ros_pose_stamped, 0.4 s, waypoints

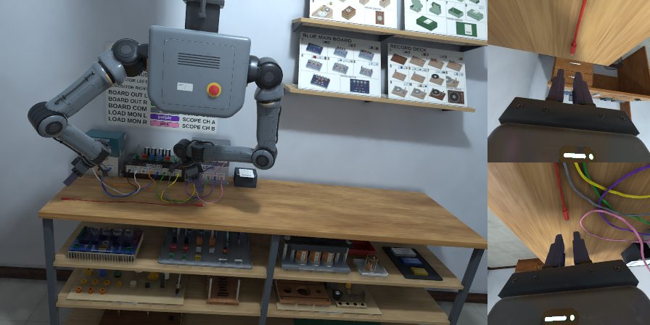R 228 -39 888, 3 -42 -91, 100 8 0, 20. L 210 530 888, 0 65 -76, -100 2 1, 20. Base. Camera -1288 -31 1549, 94 -12 -32, -9 -99 11
right_pose: {position: {x: 0.2281, y: -0.0385, z: 0.8884}, orientation: {x: 0.661, y: 0.719, z: -0.147, w: 0.159}}
right_gripper: {position: 0.0200}
left_pose: {position: {x: 0.2097, y: 0.5299, z: 0.8882}, orientation: {x: -0.657, y: 0.671, z: 0.244, w: 0.242}}
left_gripper: {position: 0.0200}
base: {forward: 0.0000, left: 0.0000, turn_left: 0.000}

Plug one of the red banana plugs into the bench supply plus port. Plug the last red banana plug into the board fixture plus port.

right_pose: {position: {x: 0.2257, y: -0.0355, z: 0.8458}, orientation: {x: 0.675, y: 0.706, z: -0.149, w: 0.155}}
left_pose: {position: {x: 0.2052, y: 0.5398, z: 0.8467}, orientation: {x: -0.677, y: 0.646, z: 0.254, w: 0.243}}
